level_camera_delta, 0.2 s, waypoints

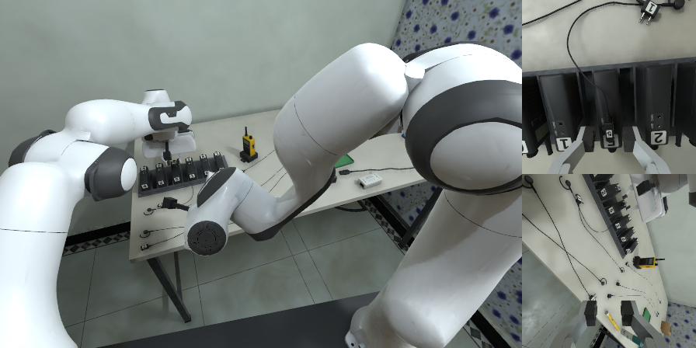R -158 565 470, -22 60 77, 26 -73 63, 26. L -359 675 794, 7 97 -24, -97 1 -23, 30. Camera 760, 0 68 73, 100 0 0

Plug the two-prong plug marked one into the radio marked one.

R510500500508497497500 L499492498505517496500
